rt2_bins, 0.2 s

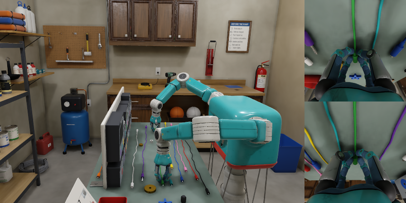R 445 -437 15, 1 -21 -98, 69 -70 15, 13, tips 0 -10 124, 11 0 124, 0 17 123, -16 0 123. L 457 216 15, 2 19 -98, -72 -68 -14, 14, tips 0 11 124, 12 0 124, 0 -17 123, -17 0 123. Base. Camera 568 1157 626, -6 -97 -24, -100 6 2

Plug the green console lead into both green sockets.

0 128 128 128 128 128 128 255 128 134 125 121 128 123 128 119 124 138 128 124 128 128 128 128 128 128 255 128 122 125 122 128 124 128 138 124 138 128 124 128 128 128
